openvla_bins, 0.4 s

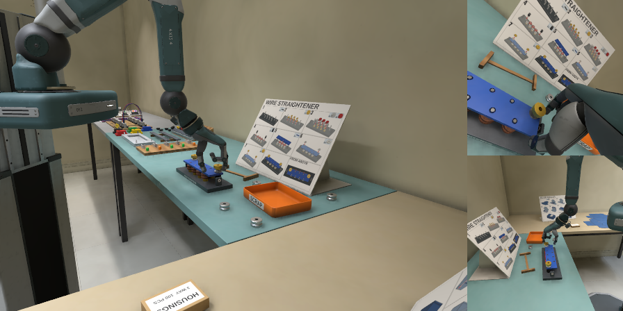R -65 39 935, 0 97 24, 96 -7 28, 29, tips 15 19 124, 14 81 126, 6 43 74. Base. Camera 331, 0 -97 -24

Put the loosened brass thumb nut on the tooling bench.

138 121 143 128 122 126 66 128 129 128 129 122 128 128 128 128 128 128 128
